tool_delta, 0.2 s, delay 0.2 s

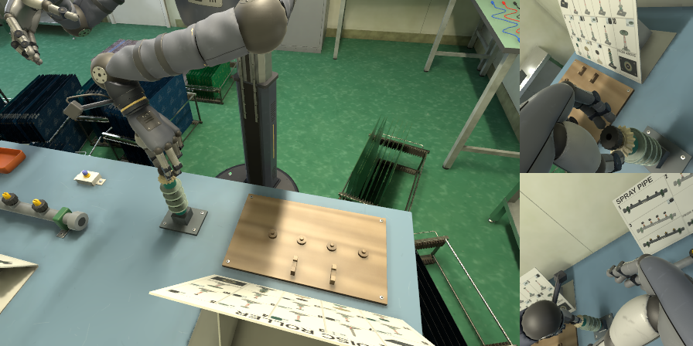R -449 241 649, 78 44 -45, -60 33 -73, 96, tips 15 -12 123, 21 106 124, 4 106 125, -13 107 122, -28 104 102. L -239 479 478, 0 100 0, -76 0 65, 36, tips 15 -21 125, 24 -72 126, 6 -72 126, -10 -40 66, -21 -39 60. Base. Camera 676, -3 73 69, 100 4 0

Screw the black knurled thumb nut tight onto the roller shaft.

R501500500500500500500 L500500498501500471500t500500500i500499500m500500500r500500500l500500500 B500500500
